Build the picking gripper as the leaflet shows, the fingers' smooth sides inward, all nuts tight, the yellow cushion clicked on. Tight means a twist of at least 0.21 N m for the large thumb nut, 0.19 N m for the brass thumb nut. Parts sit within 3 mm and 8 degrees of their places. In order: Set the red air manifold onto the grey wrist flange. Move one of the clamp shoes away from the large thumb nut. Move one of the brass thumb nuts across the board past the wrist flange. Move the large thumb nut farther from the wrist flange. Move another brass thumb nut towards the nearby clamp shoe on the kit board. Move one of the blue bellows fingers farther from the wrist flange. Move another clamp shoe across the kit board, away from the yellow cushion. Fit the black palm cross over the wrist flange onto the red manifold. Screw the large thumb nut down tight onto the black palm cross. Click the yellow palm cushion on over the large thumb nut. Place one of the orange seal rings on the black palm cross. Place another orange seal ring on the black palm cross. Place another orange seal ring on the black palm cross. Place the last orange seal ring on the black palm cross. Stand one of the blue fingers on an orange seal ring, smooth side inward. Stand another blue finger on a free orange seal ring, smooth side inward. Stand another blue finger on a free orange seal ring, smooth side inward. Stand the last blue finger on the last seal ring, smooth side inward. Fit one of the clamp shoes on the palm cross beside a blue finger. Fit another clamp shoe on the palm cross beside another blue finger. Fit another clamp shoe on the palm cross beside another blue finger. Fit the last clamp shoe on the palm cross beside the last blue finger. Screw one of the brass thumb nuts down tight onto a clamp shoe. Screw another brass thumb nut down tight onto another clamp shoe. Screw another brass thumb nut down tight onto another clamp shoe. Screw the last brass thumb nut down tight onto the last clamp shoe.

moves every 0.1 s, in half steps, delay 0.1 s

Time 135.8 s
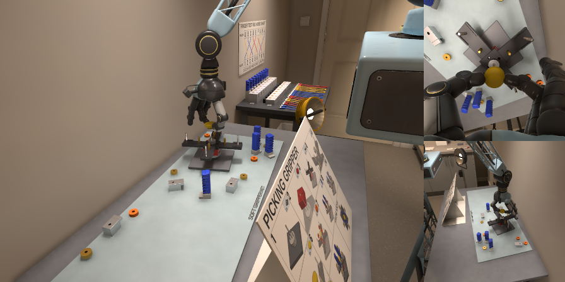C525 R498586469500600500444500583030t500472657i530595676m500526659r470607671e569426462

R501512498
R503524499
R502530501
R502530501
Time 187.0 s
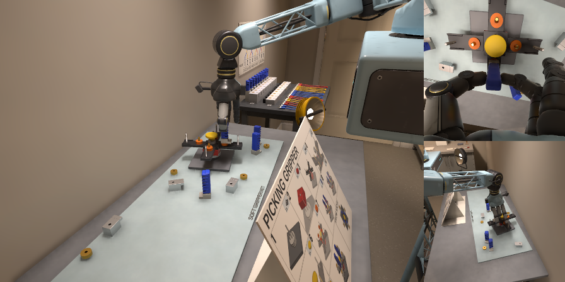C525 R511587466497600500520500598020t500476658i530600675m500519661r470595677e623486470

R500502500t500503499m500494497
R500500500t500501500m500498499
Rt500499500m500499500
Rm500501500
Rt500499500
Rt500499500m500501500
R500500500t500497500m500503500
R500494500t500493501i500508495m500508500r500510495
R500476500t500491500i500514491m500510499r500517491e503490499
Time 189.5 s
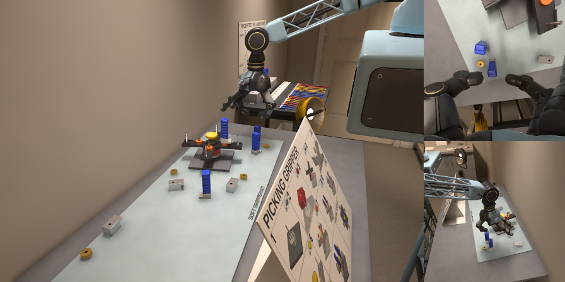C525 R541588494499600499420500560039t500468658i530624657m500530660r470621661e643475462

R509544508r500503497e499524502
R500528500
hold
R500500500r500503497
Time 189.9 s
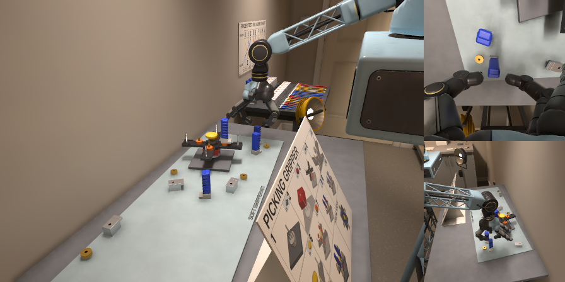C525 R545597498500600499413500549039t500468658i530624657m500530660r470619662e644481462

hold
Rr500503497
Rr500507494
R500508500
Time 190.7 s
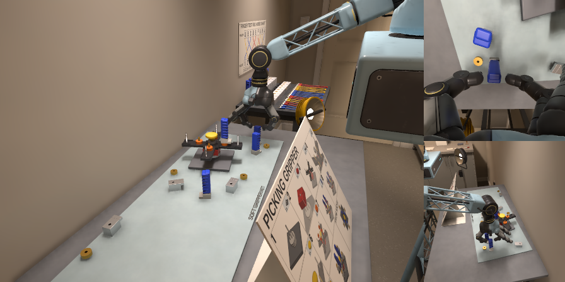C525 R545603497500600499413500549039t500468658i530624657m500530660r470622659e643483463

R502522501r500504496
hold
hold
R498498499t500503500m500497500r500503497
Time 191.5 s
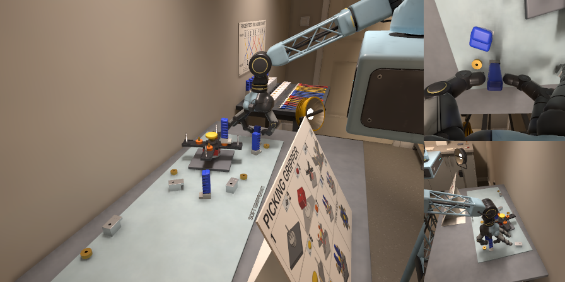C525 R545607498500600500413500550030t500472658i530624657m500526660r470621660e642487463

Rt500503500m500495500
Rt500503500m500495500
Rt500504500m500499500
Rt500500499i500499501m500498499
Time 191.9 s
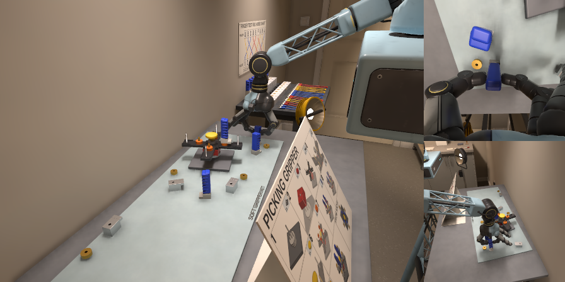C525 R545607498500600500414500550023t500475658i530624657m500521660r470621661e642487463

Rt500501498i500496504m500495497r500501499
R500492500t500501498i500493506m500494497r500496504
R500472500t500503499i500492506m500494498r500493506
R500452500i500492506r500492506e510472499
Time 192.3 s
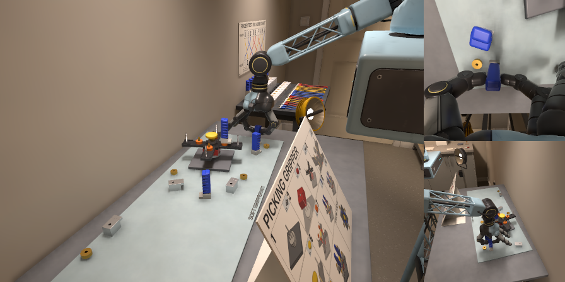C525 R545606498500600500413500550021t500475657i530619661m500519659r470617663e642487463

R500436500t500504499i500492506r500492505e512464496
R491430495500498500500i500492505m500495499r500494504
R473424491500494500500i500492505m500495498r500494504e491454504
R447428483500490500500t500504499i500492505m500494498r500493504e471464513
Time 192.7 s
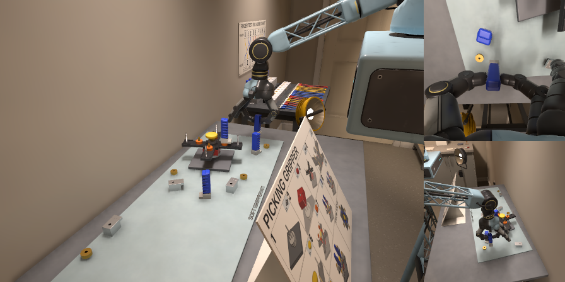C525 R544593497500600500413499549020t500476658i530609668m500519660r470608670e644479462

R424434476500486500500i500492505r500495503e453468521
R409446469498484499500i500492504e434476528
R402456465498482499500i500492504r500497501e427482529
R401462467500482500500e423488528
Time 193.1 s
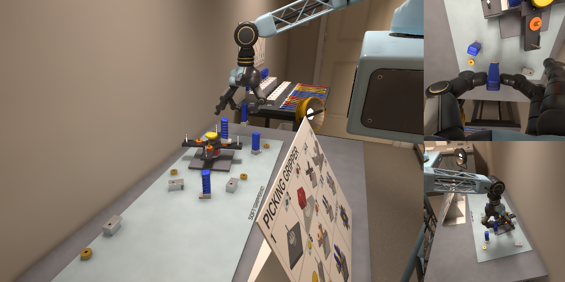C525 R528581492500600500408500540018t500476658i530600674m500518660r470603673e635472466

R403472468500482500500e419494526
R403482468499482502500i500498501r500496502e420500525
R401492467499482502500r500495502e417506523
R411500470500482500500e423510519
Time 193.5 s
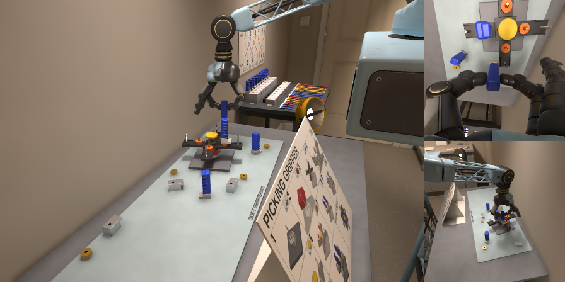C525 R508576486500600500404500528018t500476658i530595676m500518660r470598675e619470471

R431514475500486500500
R455514485500492500500
R482508491
R495500497
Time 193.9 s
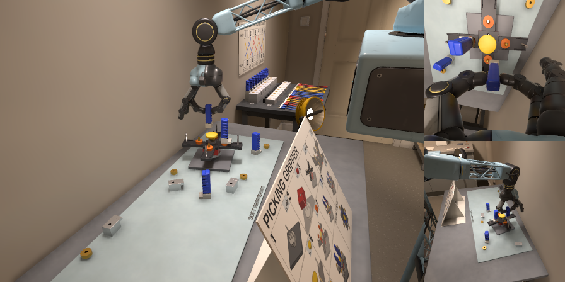C525 R495578481500600500402501520018t500477658i530595676m500518660r470595676e605473474

hold
hold
R509506501
R521510501
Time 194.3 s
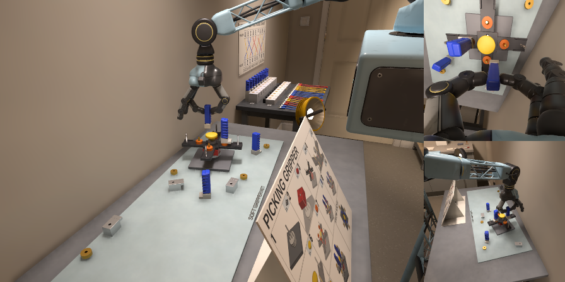C525 R495578481500600500402500520018t500477658i530595676m500518660r470595676e604473475

R528512500498500499500e518508497
R526510499499500497500e515508498
R514510499
R504508500
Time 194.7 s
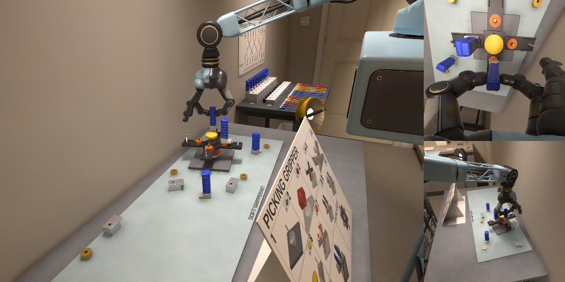C525 R500580481501600499402501520018t500477658i530595676m500518660r470595676e608474474

R500510500
R500512500
R500514500
R500514500
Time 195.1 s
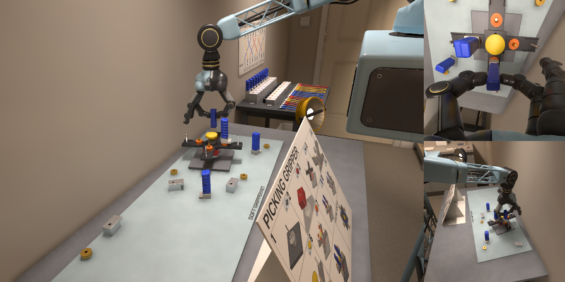C525 R501582481501600499402502520018t500477658i530595676m500518660r470595676e608475474

R500510500
R501508498
R499512497
R499518497e497516501
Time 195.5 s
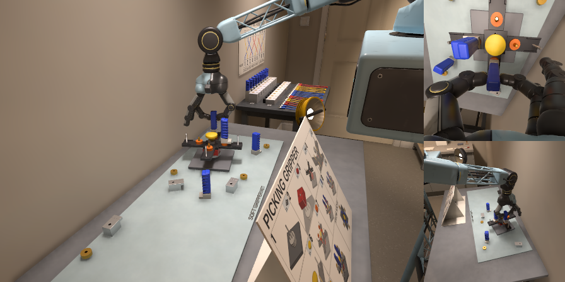C525 R501584481501600499402501520018t500477658i530595676m500518660r470595676e608475474

R500512500
hold
R500500500
hold
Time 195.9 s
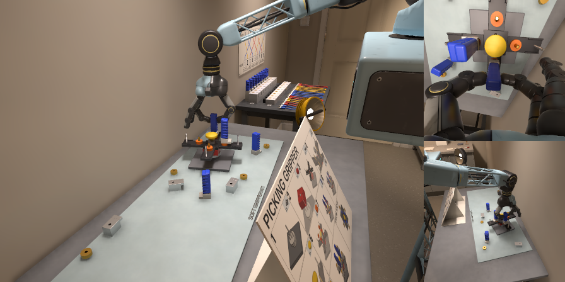C525 R501587481501600499402501520020t500476658i530595676m500520660r470595676e608477474

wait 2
Rt500502499m500496498
R500500500t500501500m500499500
Rt500499500m500501500
hold
Rt500499500
Rt500498500m500501500
R500498500t500495500i500502499m500505500r500502499
R500494500t500491500i500515492m500510499r500515492
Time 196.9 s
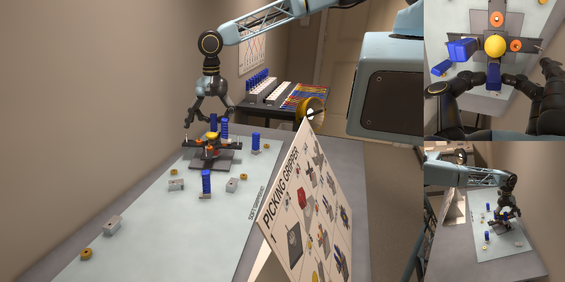C525 R501587481501600499402501520025t500473658i530595676m500522661r470595676e607477474

R500482500i500517491m500508499r500517491
R500470500t500497500i500516490r500516490
R500458500i500515489m500501500r500515489e508480498
R501454498500498500500t500501500i500512490r500513490
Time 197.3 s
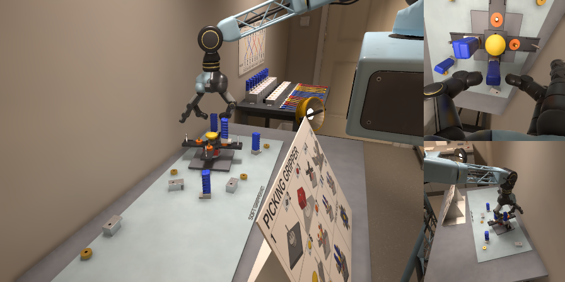C525 R501582481501600500402501520040t500467658i530613666m500530660r470613666e608475474

R505454499500488500500i500509493
R514456499498474499500e515474495
R526460499498454499500e533478492
R538466499500436500500r500501499e537480489
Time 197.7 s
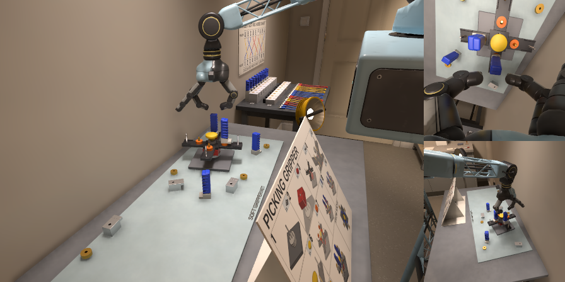C525 R502573481501600499400501507040t500467658i530625657m500530660r470624658e610469473

R544472501500424500500e545480487
R545476499500418500500e543482486
R545484499500416500500e543488486
R547490500500416500500e546494485
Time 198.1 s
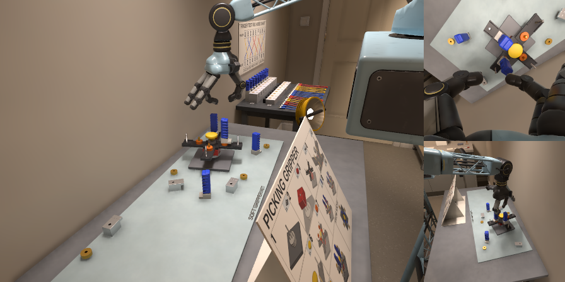C525 R511567481501600500411501454040t500467658i530624657m500530660r470624657e619466471

R547494500501418498500e546498485
R547500500501418498500e539500486
R545506499500418500500e540500484
R547514500500418500500e540502484
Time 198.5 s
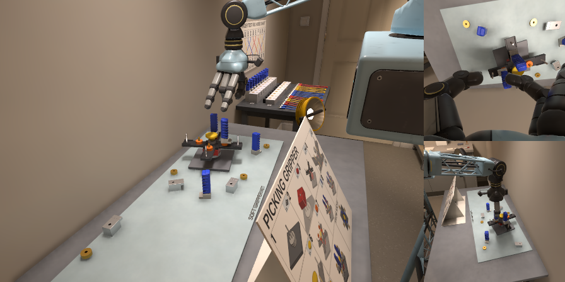C525 R521567481501600501453501412040t500467658i530624657m500530660r470624657e629465468

R545522499500418500500i500500499e539512486
R544530501501420498500e536514487
R542542500500420500500i500502498e536522487
R545548499500420500500e532520486
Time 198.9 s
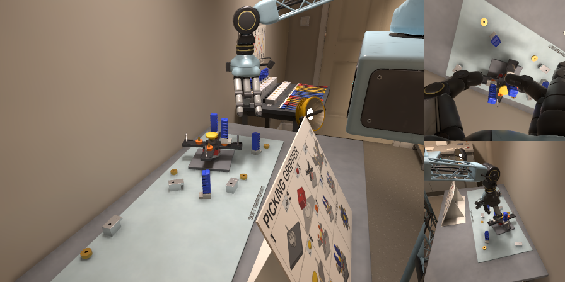C525 R530572481501600501509501400040t500467658i530621661m500530660r470624657e637467465

R545558499500422500500e530526488
R542568500500426500500e528530489
R533574499500440500500e517532494
R523572500502458501500e509540496
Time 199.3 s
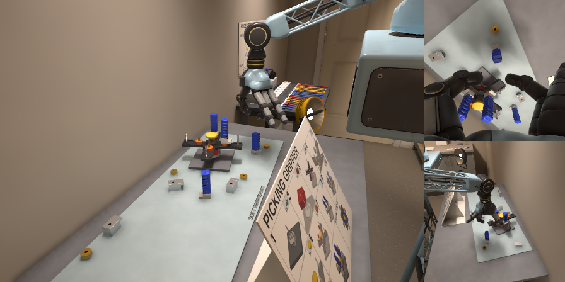C525 R539585480500600500560500420040t500467658i530623658m500530660r470624657e644472462

R512560500503478499500e502534504
R504552498e497534505
R500528500
hold
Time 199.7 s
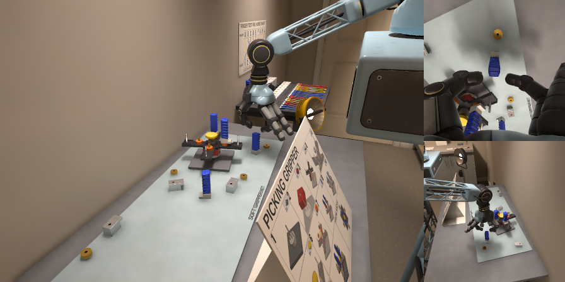C525 R541596480500600501571500429040t500467658i530623658m500530660r470624657e644479462

R500502500500500500500
hold
R500500500
R500500500
R500514500
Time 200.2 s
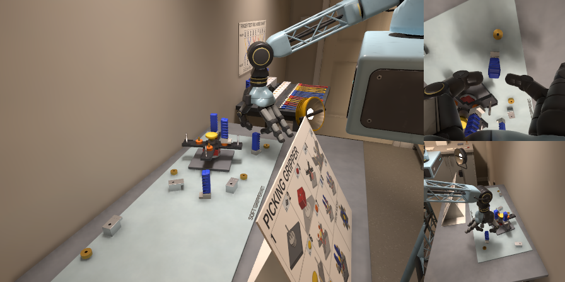C525 R541597480500600501571500429040t500467658i530623658m500530660r470624657e644480462

R498534499
R498548499499500502500e495538501
R498548499t500501500i500501499m500499500e497536501
R499534497t500505500m500496500e497524501
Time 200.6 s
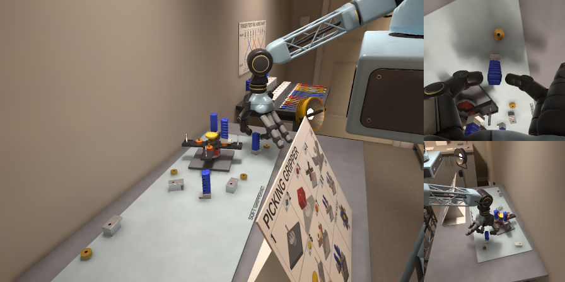C525 R541604480500600500571500429039t500467658i530623658m500530660r470624657e643484463

R501514498500498500500m500495500e497508501
R498500499t500505500i500502498m500495500e500500500
R500500500500500500500m500495500e497502501
Rt500503500m500495500e500502500
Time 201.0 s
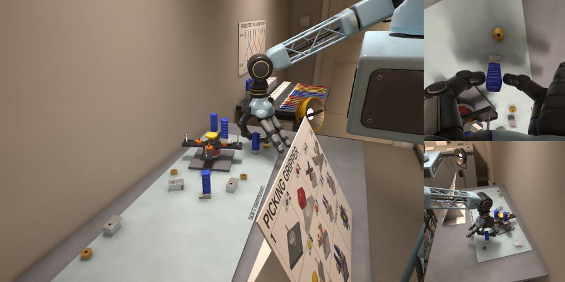C525 R541608480500600500571500430029t500472658i530622660m500525660r470624657e643487463

Rt500503500m500495500
Rt500503500m500495500
Rt500499500m500499500
Rt500501498i500502498m500497498r500498502
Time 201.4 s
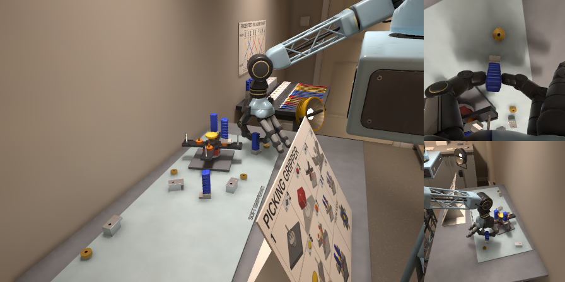C525 R541607480500600500571500430023t500474659i530622660m500521660r470624657e643487463

R500498500t500502498i500497502m500495497r500493506
R500484500i500493505r500493506
R500462500t500504499i500492506m500495498r500492506e506476501
R500438500i500496503r500492506e509462496
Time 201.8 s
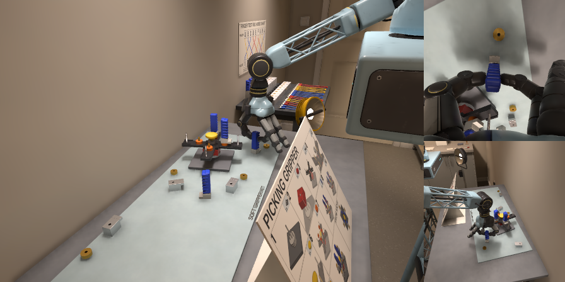C525 R541605480499600500571500430021t500474657i530612667m500519659r470618662e643486463

R500422500i500499501m500495499r500492506
R492410498500510500500r500492505e508444495
R485402494500522500500i500500499r500492505e503446495
R470398487498542499500t500504499m500494498r500492505e490450501
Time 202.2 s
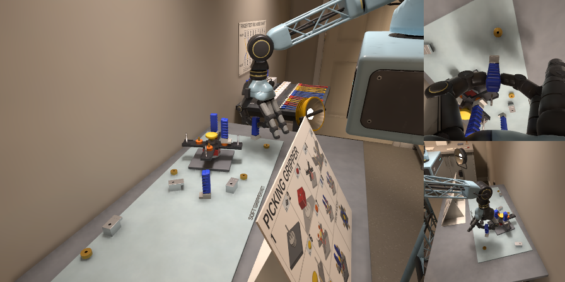C525 R540589480499600501568501426020t500476658i530609670m500519660r470608669e645476462

R457398482498562499500r500492505e477450507
R446410477497574501500e465454512
R444426476497578501500e461462514
R444438476497578501500e456468516
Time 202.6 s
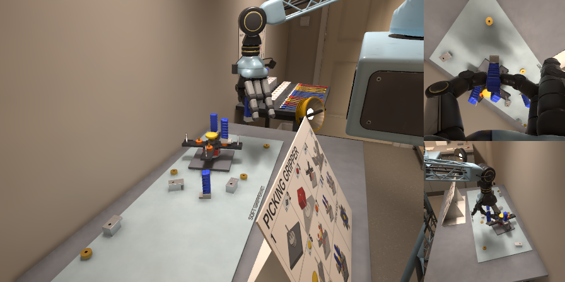C525 R531570476499600500529501404018t500476658i530602674m500518660r470600674e641466462

R445448479498576499500e453470516
R448460478498574499500e451474515
R448468478500574500500e454480515
R448476478500574500500e451486515
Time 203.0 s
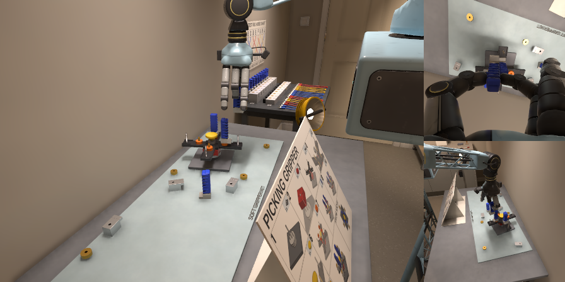C525 R520560472500600500476500403018t500476658i530602674m500518660r470599675e632459466

R448482478499574502500e450488514
R448492478497574501500e450488514
R448500478497574501500e447494515
R448506478500574500500e447498515
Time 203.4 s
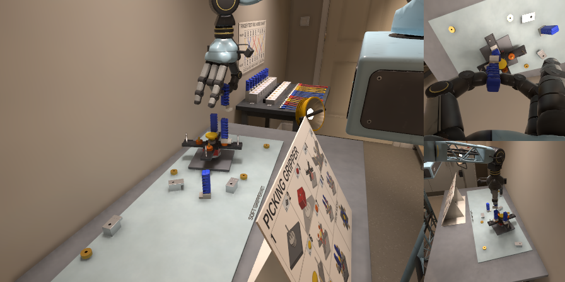C525 R509557467500600500430500429018t500476658i530602674m500518660r470599675e622456469

R449512476500574500500e445502514
R449520476500574500500e445506514
R448530478499574502500e441514514
R448544478499574502500e442526515
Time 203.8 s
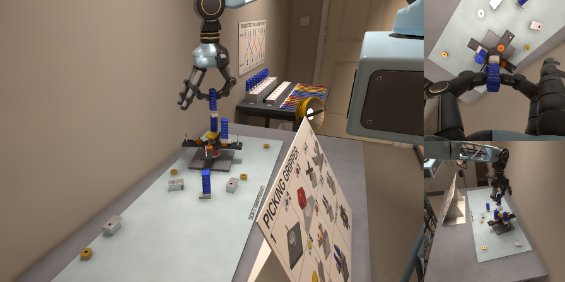C525 R499560463501600500403501475018t500476658i530602674m500518660r470599675e610457472

R454554480499566502500e443534513
R465560484500550500500e456536511
R479556492500530500500e472538509
R491552495499514502500
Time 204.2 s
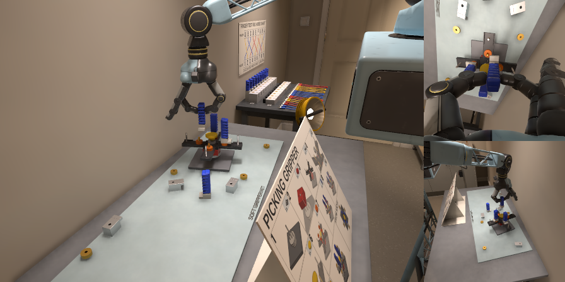C525 R490571459501600500401501517018t500476658i530602674m500518660r470599675e598462474

R498538499
hold
hold
hold
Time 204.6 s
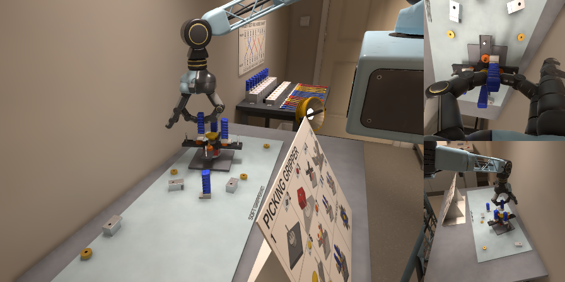C525 R490578459500600500402500520018t500476658i530602674m500518660r470599675e596468475

hold
R511506497
R522512494501500498500
R532516493499500497500e522508499
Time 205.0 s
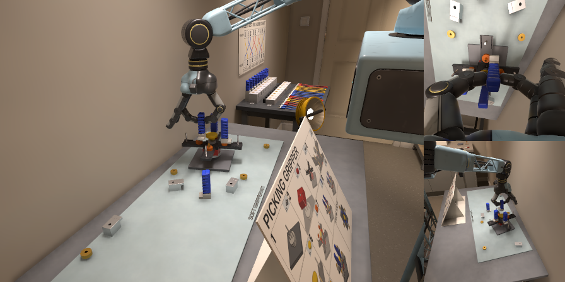C525 R491578459500600500402500520018t500476658i530602674m500518660r470599675e597467475

R529514494
R519512495498502499500
R507508497
R501510498
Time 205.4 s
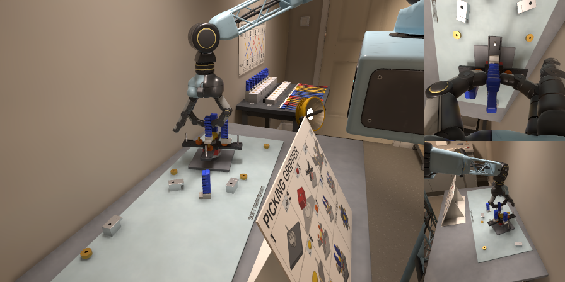C525 R496581458501600499402501521018t500476658i530602674m500518660r470599675e600469475

R500512500
R500512500
R498512499
R500512500
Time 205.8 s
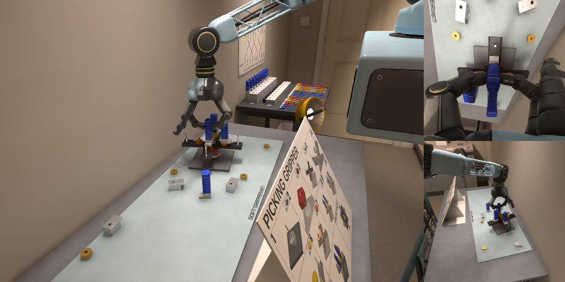C525 R496584458501600499402501521018t500476658i530602674m500518660r470599675e600470475

R500510500
R502514501
R500518500e497518501
R500512500
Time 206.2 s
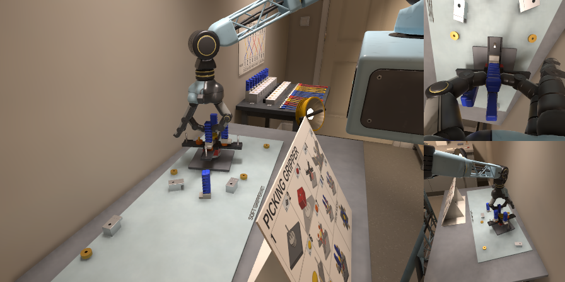C525 R496586458501600499402502521019t500476658i530602674m500519660r470599675e599471475

Ri500506496m500493497r500499500
hold
hold
Rt500503499i500504498m500494497r500499500
Rt500501500i500501499m500498500
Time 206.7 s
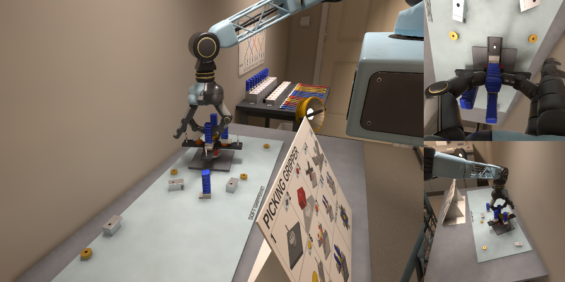C525 R496587458501600499402501521020t500475658i530603673m500519660r470598675e599472475

Rt500499500i500499500m500500501r500501500
Ri500498501m500501500r500501500
Rt500499500
Rt500499500m500501500
